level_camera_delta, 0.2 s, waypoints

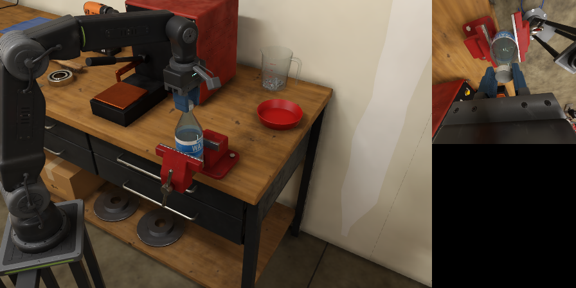R -73 508 807, 0 100 0, -59 0 -81, 31. Camera 767, 0 62 78, 100 0 0

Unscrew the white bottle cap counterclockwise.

R499501499500498500510
